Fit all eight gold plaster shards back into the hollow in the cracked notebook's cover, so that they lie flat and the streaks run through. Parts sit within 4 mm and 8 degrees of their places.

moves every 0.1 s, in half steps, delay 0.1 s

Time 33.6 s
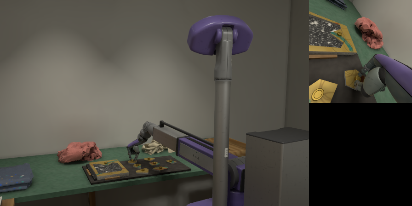C508 R467649708501600499411502545000t515536621i516563622m507533580r492530572l483530563e506601678

Rm500499496r500499496l501500497
Rm500499496r500499496
R502494498m500499496r500499496l500501498
R502488498
R502474500m500500497r500499496l500501498
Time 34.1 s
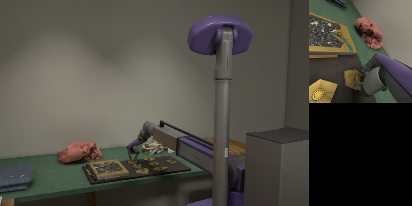C508 R467649708501600499411502545000t515536621i516564622m507531575r492529568l484530559e506601678

R502466500
R502472500
R502486498m500501498r499501498
hold
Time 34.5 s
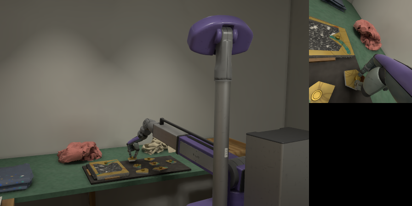C508 R467644708501600499411502545000t515536621i516564622m507532573r492528565l483531557e506597678

hold
R500486492500498500500t501509497m500500498r500500498
R496474483
R490466469500496500500
R486470454500496500500
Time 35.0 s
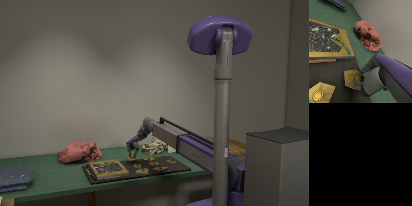C508 R466642706502600499410502544000t515536621i516564622m507532570r492529564l483531557e505593676

R479480438500494500500
R474490425500494500500
R468496413500494500500
R464498402500494500500
